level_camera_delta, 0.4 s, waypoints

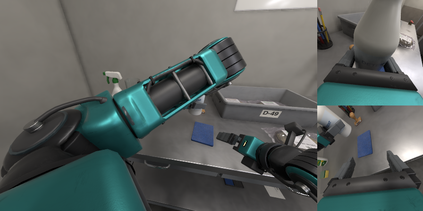R 261 310 260, 1 61 79, 85 41 -33, 94. L 215 286 522, 92 27 29, 30 1 -95, 75. Camera 417, 0 51 86, 100 0 0

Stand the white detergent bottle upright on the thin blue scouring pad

R500500500 L524522423498530504491
